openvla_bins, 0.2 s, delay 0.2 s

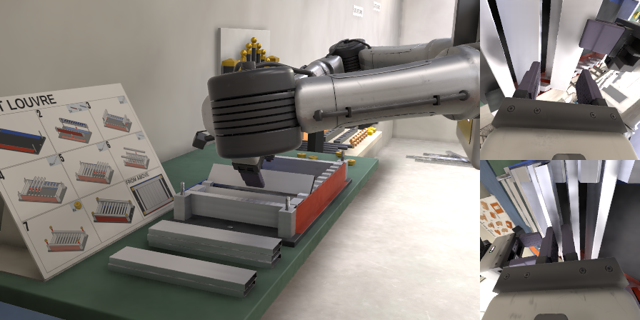R 19 19 1150, -29 83 -47, 27 54 79, 11. L 40 16 1063, 24 62 75, 32 -78 54, 60. Base. Camera 365, 2 -97 -23

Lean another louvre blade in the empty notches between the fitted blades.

125 139 122 128 128 128 18 114 139 95 105 124 136 178 128 128 128
